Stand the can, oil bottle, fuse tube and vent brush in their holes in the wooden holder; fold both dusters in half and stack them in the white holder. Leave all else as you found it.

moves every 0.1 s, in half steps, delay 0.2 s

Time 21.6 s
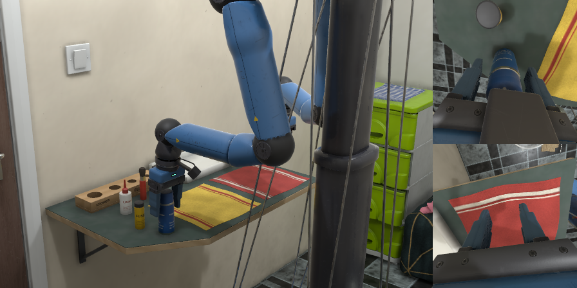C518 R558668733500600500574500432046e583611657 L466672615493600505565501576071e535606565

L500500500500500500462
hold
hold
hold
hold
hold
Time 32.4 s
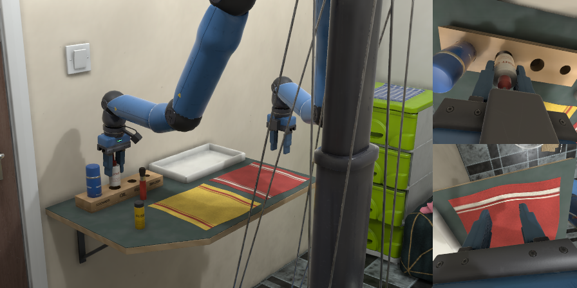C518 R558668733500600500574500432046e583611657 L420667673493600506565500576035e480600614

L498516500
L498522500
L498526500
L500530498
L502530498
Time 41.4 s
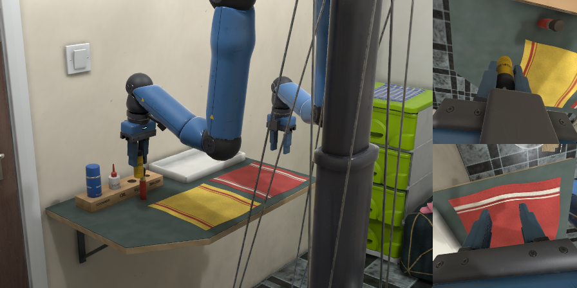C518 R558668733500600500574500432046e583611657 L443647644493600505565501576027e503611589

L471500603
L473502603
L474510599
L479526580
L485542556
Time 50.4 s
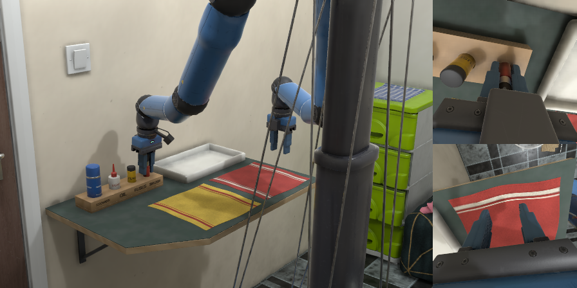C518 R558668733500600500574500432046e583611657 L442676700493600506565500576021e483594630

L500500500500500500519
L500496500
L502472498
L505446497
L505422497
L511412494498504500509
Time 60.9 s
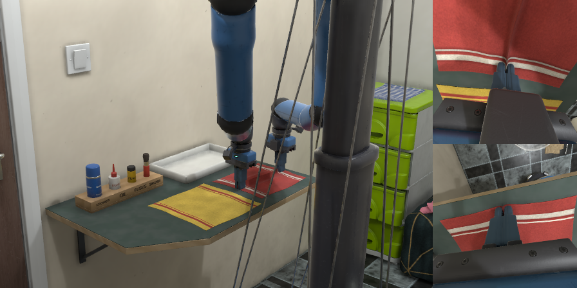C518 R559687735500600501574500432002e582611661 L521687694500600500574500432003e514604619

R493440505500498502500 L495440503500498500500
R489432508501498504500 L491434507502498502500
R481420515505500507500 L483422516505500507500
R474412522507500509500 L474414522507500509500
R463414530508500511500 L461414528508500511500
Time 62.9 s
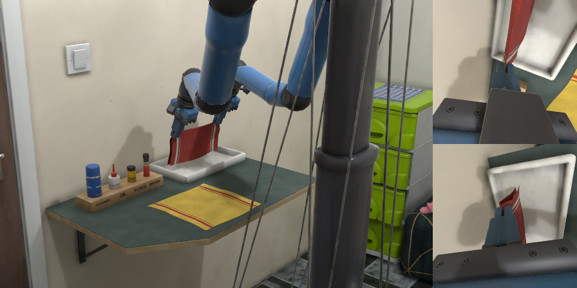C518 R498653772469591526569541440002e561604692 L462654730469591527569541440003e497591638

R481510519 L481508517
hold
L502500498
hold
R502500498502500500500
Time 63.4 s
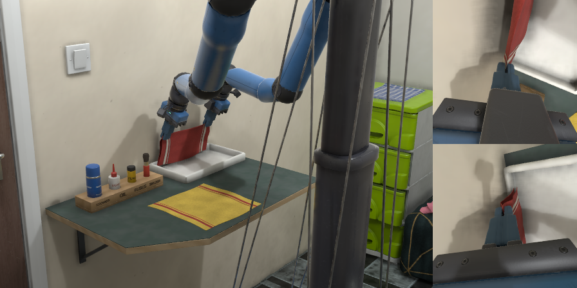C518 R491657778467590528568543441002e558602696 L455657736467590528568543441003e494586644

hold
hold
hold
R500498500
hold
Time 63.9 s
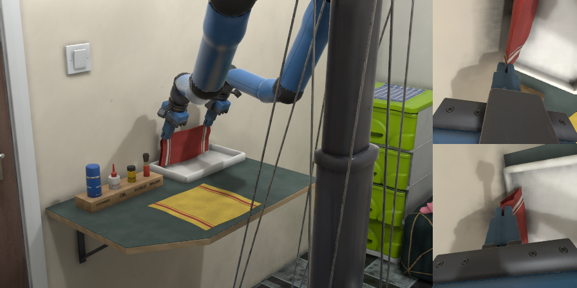C518 R492657778467590529568543441002e558602696 L455657736467590528568543441003e494586644

hold
hold
hold
R507518495 L507516495
R514536488498500500500 L516534488500502498500
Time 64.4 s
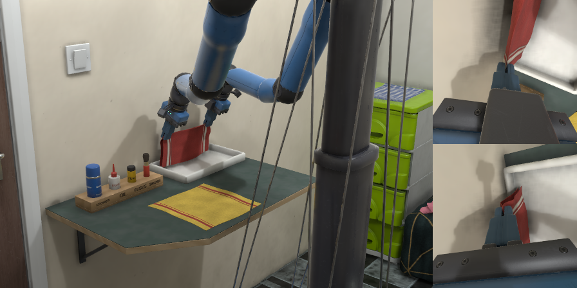C518 R492656778467590529568544441002e558602696 L455657736467590528568543441003e494586644

R524544479494500497500 L526542480497502495500
R530542475495500493500 L531542473495500493500
R533544471493500493500 L533544471493500493500
R535544469493500493500 L533546471493500493500
R535544469493500491500 L535544471493500493500
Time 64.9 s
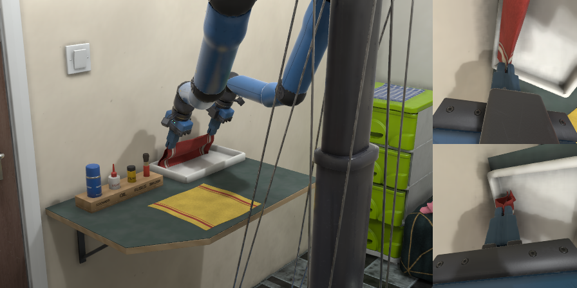C518 R497667773470592525569539440002e561604693 L461667731471592526570539440003e496589641

R533546469493500491500 L535544469493500491500
R533544471493500493500 L533544469493500491500
R533542471493500493500 L533544469493500493500
R531540473493500493500 L531538473493500493500
R526532478495500493515 L526532478495500493515
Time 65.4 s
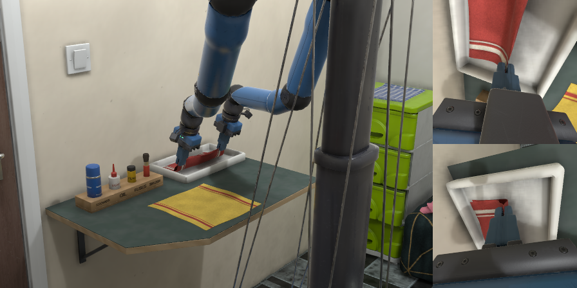C518 R506678765477595520572530437002e564606689 L470678723478595520572530437003e498590640

R516518486497500495500 L514518488
R505506495
L500500500
hold
hold
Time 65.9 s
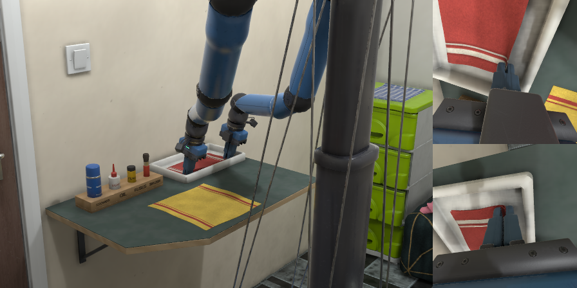C518 R512685761481597516573525436014e566607687 L475685719481597517573525436008e499591639

hold
hold
R505476495 L505476497
R510452487500500500529 L510454489500500500528
R512444474 L512446474498500500500
R511448457498500498500 L511446455496500497500
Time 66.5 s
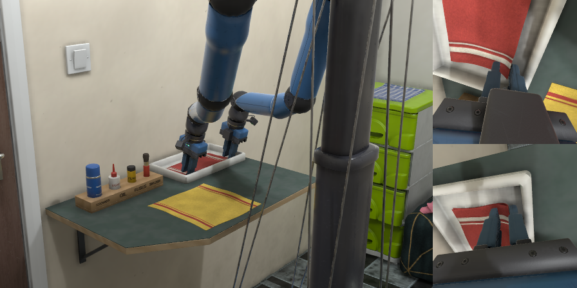C518 R512682760481597516573524436017e566607686 L476682718482597517573525437018e500593637

R505464432495500495500 L505462430497502495500
R501482409493500493500 L496482410495502493500
R496490400493502493500 L494492400493500493500
R496492398493502493500 L494494398493500493500
R497494396493500493500 L494496398493502493500
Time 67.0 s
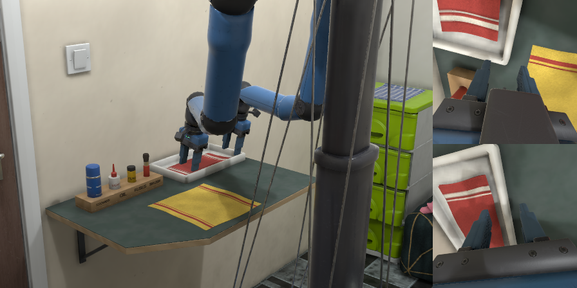C518 R514672742485598513574519435046e573610675 L477672701486598514574520435046e503604618

R496496398493500493500 L494496398491502494500
R496496398493502493500 L494494398491502494500
R496494398493502493500 L494494398493502493500
R496494398491500494500 L494494398493500493500
R497494396491500494500 L492494397491500492500
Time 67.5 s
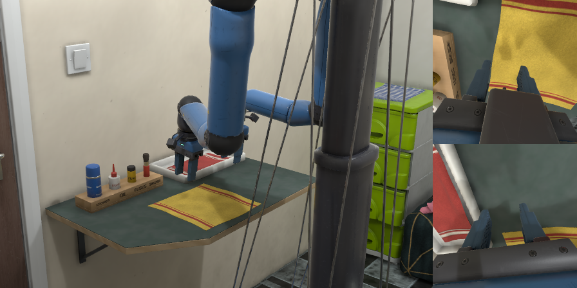C518 R513670714493599507574511433046e582611663 L476670673492599507573511433046e506611595

R496494398493502493500 L494494400491502492500
R498494402493502493500 L495494404493502495500
R497496418493500495500 L497496420495500495500
R497498441494500497500 L497498443494500497500
R499500469496500497500 L499498471
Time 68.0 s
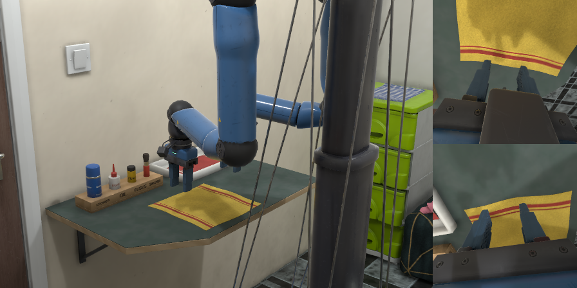C518 R512668686499600502574502432046e589611661 L474668645499600502573502432046e514611576

R499500492 L499500492498500500500
hold
hold
R500522500 L500522500
R500546500 L500546500
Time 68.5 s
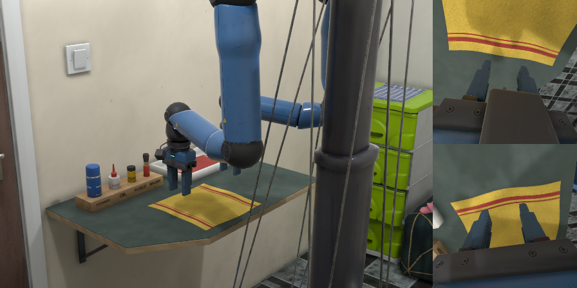C518 R512668681500600500574500432046e590611662 L474668640500600500573500432046e517611572

R500562502 L500562502
R500568502 L499568504502498500500
R500560502 L500560502
R500546502500500502500 L502544500
R500524502 L502524500
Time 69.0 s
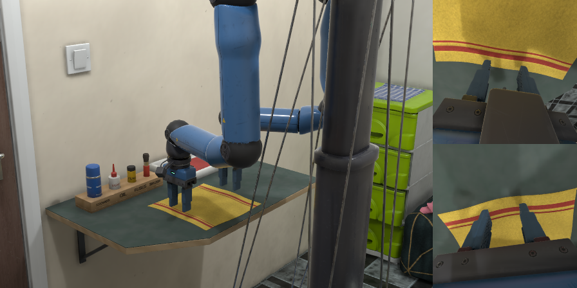C518 R512684681501600500574499432046e588611662 L474684640500600500574500432046e516611573

R500506500
hold
hold
hold
R500504500 L500504500
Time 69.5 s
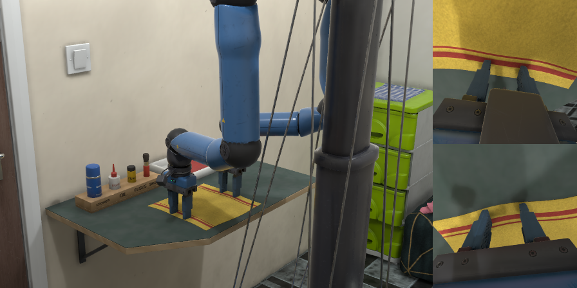C518 R512687681500600500574500432046e588611662 L474687640500600500574500432046e516611574

R500504500500500500490 L500506500500500500490
R500504500500500500490 L500506500500500500490
R500504500500500500490 L500504500500500500490
hold
R500502500500500500490
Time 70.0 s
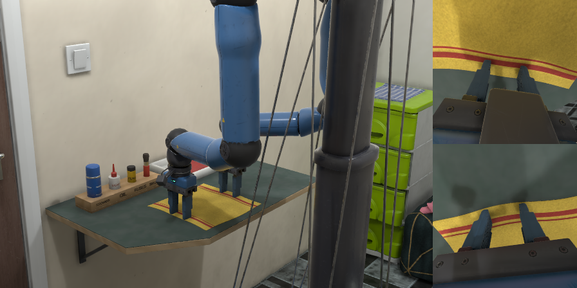C518 R512687681500600500574500432039e588611662 L474687640500600500574500432046e515611574

R500502500500500500490 L500502500500500500490
R500502500500500500490 L500502500500500500490
R500502500500500500490 L498504500500500500490
R500504500500500500491 L500504500500500500490
R500504500500500500491 L500504500500500500490
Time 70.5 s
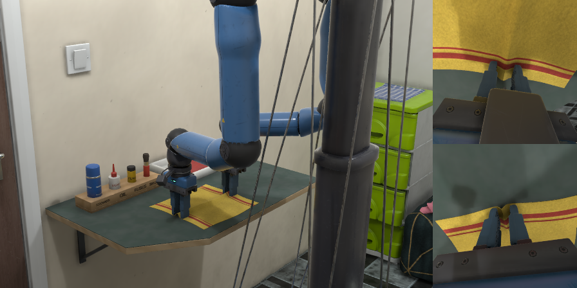C518 R512687681500600500574500432018e588611662 L474687640500600500574500432027e516611574

R500502500500500500491
hold
L498504500500500500491
R500504500500500500495 L498504500500500500491
R500504500500500500495 L500504500500500500491
R500502500500500500495
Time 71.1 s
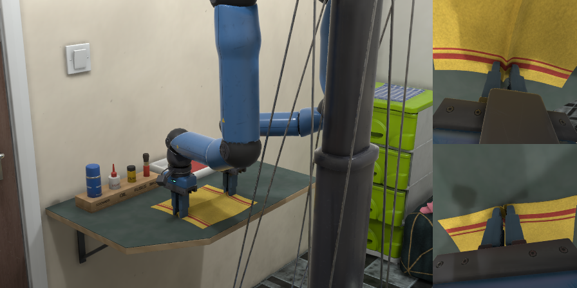C518 R512687681499600500574500432009e588611662 L474687640500600500574500432017e516611574

hold
R500504500 L498504500500500500495
hold
L500506500
R500502500
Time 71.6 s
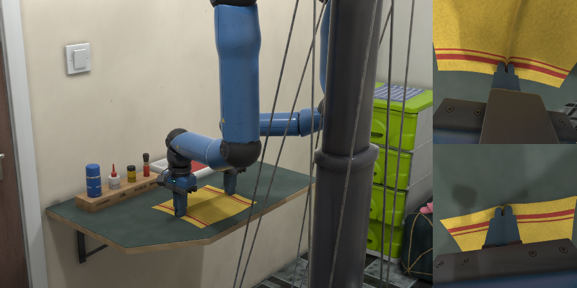C518 R512687681499600500574501432003e588611662 L474687640500600500574500432003e516611574

hold
L500504500
hold
hold
R500504500
hold
R500502500
L498506500
hold
hold
L500504500
R500504500
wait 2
R500502500 L500506500
hold
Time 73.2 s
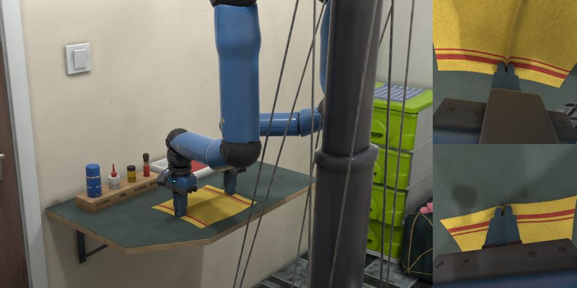C518 R512687681499600500574501432003e588611662 L474687640500600500574500432003e516611574

hold
L498504500
hold
R500504500
hold
L500506500
R500502500
L500504500
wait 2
R500504500
hold
R500502500
L498506500
hold
L500504500
R500504500
hold
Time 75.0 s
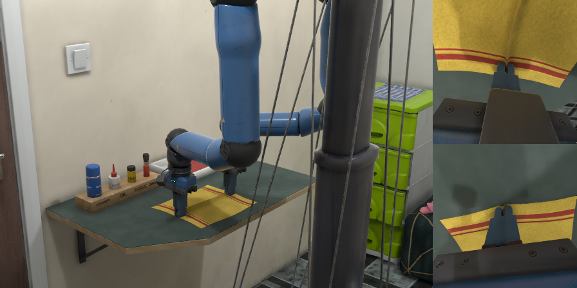C518 R512687681499600500574501432003e588611662 L474687640500600500574500432003e516611574

hold
R500480502 L500480500
R500454502500498498500 L498456502
R495438505 L493440505
R491432509504500503500 L491432509502498502500
R481418515507500507500 L481418515505498507500
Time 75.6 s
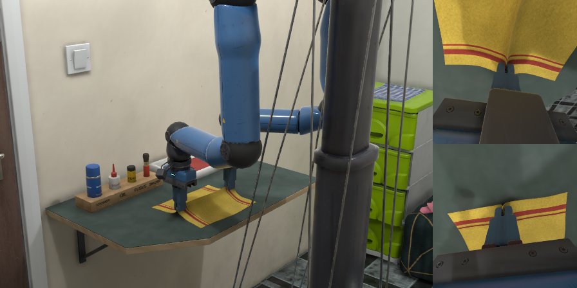C518 R512680682500600500574500433003e589611662 L474681640500600500574500432003e516611573

R474410524509500509500 L473410526509500509500
R473412542509500509500 L473412540510500512500
R476420559511500510500 L477420557510500512500
R485442581511500510500 L485442579509500509500
R497466597509500509500 L497464595509500509500
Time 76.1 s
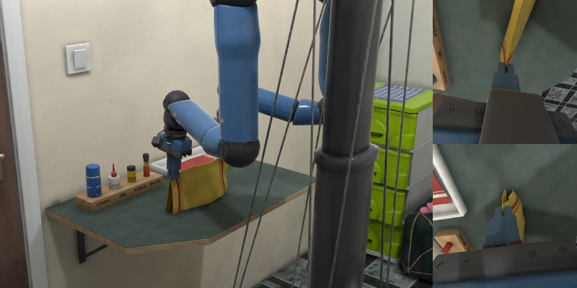C518 R505655691491599508573512433003e585611662 L468655650491599509574513433003e513611577

R503484604509500509500 L504482602509498509500
R507494605509498508500 L509492605509498508500
R509498605509498508500 L511498605507500507500
R509498605509500508500 L509498605507500507500
R507496605509500508500 L509498605509500508500
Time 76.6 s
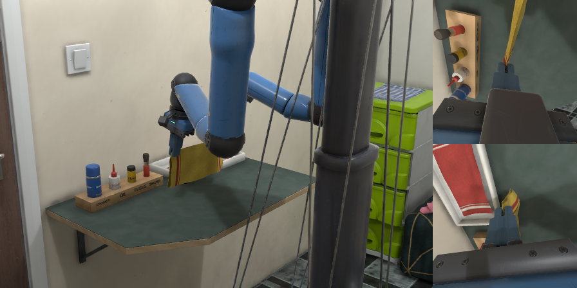C518 R506650716483598514573522435003e581611664 L468650675483598515573522435003e507611591

R507496605507500507500 L510498603509500508500
R507498605507500505500 L510498603507498507500
R507498605509498506500 L509498605507498507500
R500500601509498508500 L500500601509500509500
R491502596507500507500 L491502596509500508500
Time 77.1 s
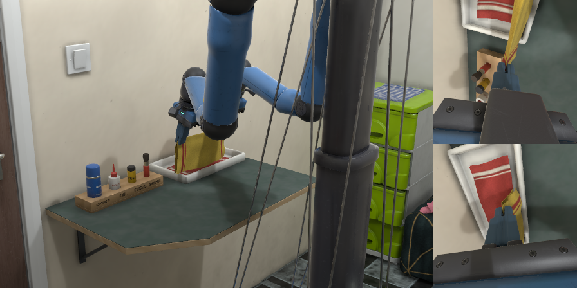C518 R508649746477595520572531437003e573610673 L471649704476595520572531438003e503606613

R477506581507500507500 L477508581507500505500
R463512565507500507500 L463514565507500505500
R453516553505500505500 L453518553505500507500
R448516546505502505500 L448518546505500507500
R451514539505502505500 L451516539505500505500
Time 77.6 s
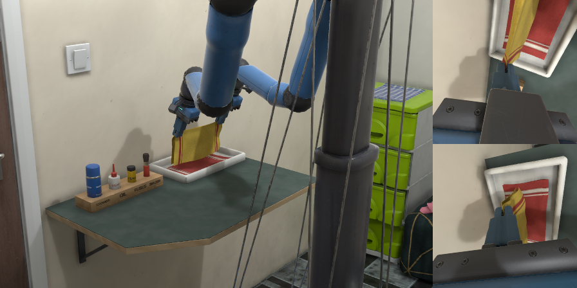C518 R502652769470592525570539440003e565607687 L465652727470592526570539440003e500596632

R459514530503500505500 L458514532
R477508517 L477508517502500502500
R493500503502500500500 L493502505
L500500498
hold
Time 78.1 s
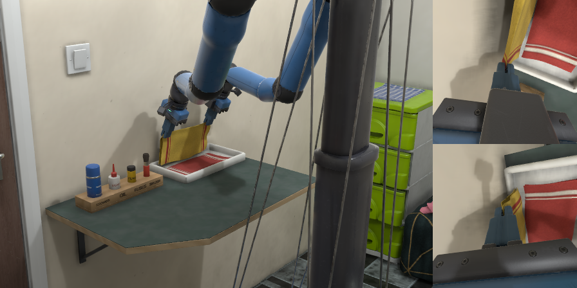C518 R492655778468590528568543441003e558602696 L455655736467590528568543441003e494587643

hold
hold
R498502502 L498502500
R498502500
hold
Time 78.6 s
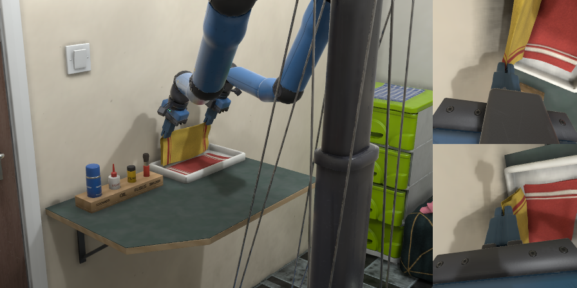C518 R492655778468590528568543441003e558602696 L455655736467590528568543441003e494587643

hold
hold
hold
hold
hold
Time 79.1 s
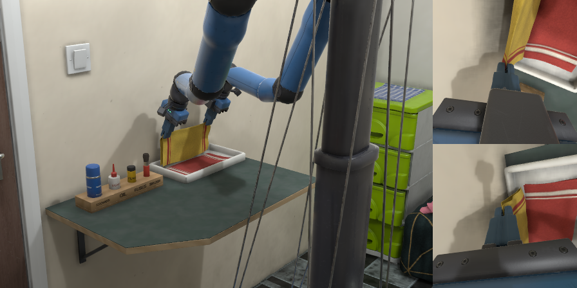C518 R492655778468590529568543441003e558602696 L455655736467590528568543441003e494587643

hold
hold
R507516493 L507516493
R516534486 L517534484500500498500
R526542478496500497500 L526542478499500496500
R531542473493500493500 L531542473495500493500
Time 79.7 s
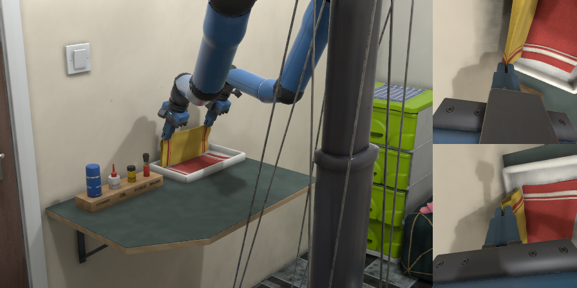C518 R493658777468590528568543441003e558602696 L456658735467590528568543441003e495587643

R533544471493500493500 L533544469493500493500
R535544471493500493500 L533544471493500493500
R535544469493500491500 L535546469493500491500
R533544469493500491500 L535544469493500491500
R533544471493500493500 L533544471491500492500
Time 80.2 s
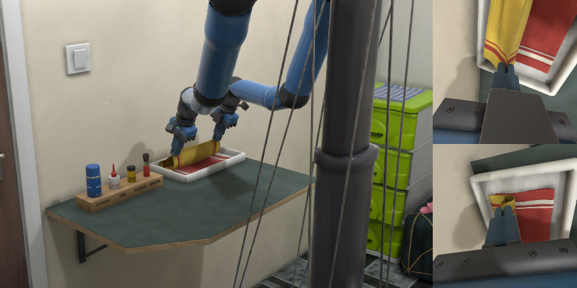C518 R502670769473594523571535439003e562605691 L465670727473594523571535439003e497591639

R533544471493500493500 L533544471491500492500
R531540473493500493500 L531538473495502493500
R526532478495500493515 L526532476495500493515
R514518486 L514518486497500495500
hold
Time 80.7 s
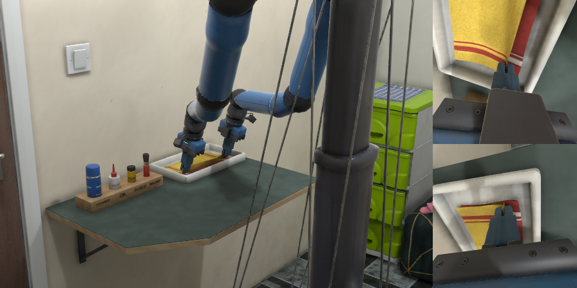C518 R511683761481597516573525437003e566607687 L475683718481597517573525437003e500592637

hold
hold
hold
hold
hold
hold
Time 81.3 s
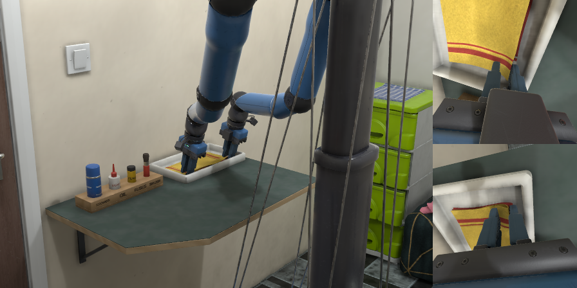C518 R512684760481597516573525437018e566607686 L475684718482597516573525436018e500592637

hold
R502498500 L502498500
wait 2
L500500500
hold
R500496498 L500496500
R505474495 L505474495
R512450490498500500540 L512450490500500500540
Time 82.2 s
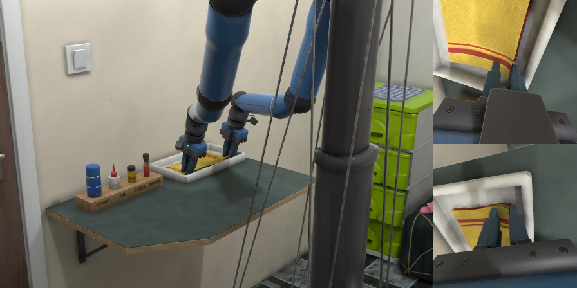C518 R512683760481597516573525437018e566607686 L475683718482597516573525436018e500592637

R514436486498500498540 L517436484500500500540
R517426482498500498540 L519426485498500498540
R518416479497500495540 L525414486495500495540
R518410477493500493540 L527408486493498493540
R513422480493500493540 L524422490493498493540
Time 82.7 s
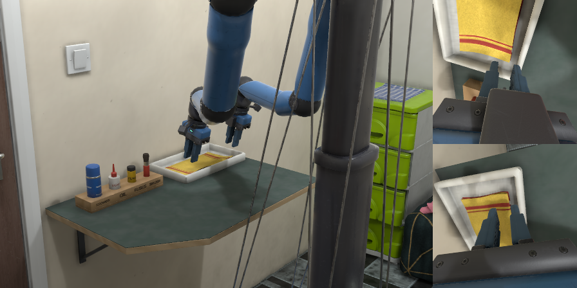C518 R516667757483597515573523436029e569609682 L479667715483597516573523436030e502599629

R510442485495500495540 L517444493495500495540
R506470491496500497536 L509468495496500497529
R503490496
hold
L500500500
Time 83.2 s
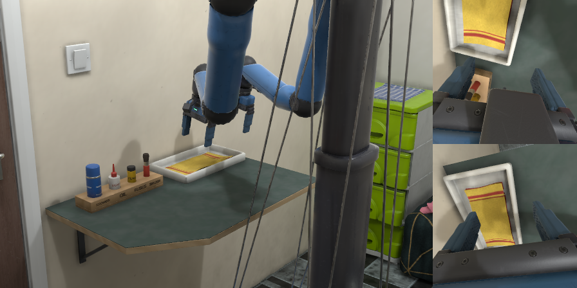C518 R518651753487598511574518435094e570609681 L484651713487598512575517436094e503599627

hold
hold
hold
hold
hold
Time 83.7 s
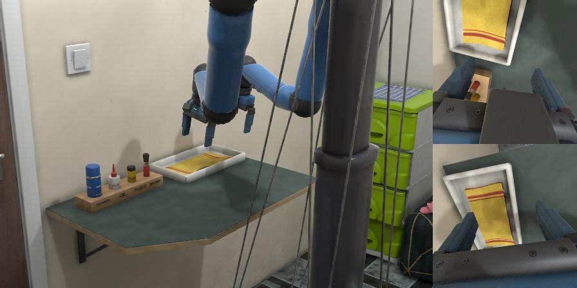C518 R518651753487598511574517435094e570609681 L484651713487598511575517436094e503599627

hold
hold
hold
hold
hold
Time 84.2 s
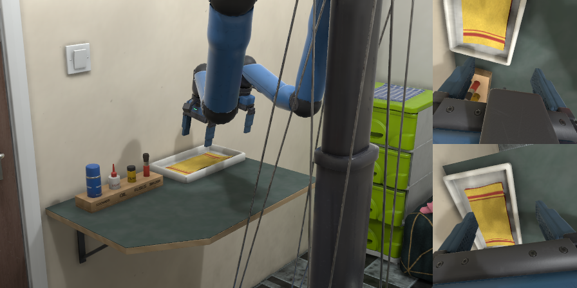C518 R518651753487598511574517435094e570609681 L484651713487598511575517436094e503599627

done
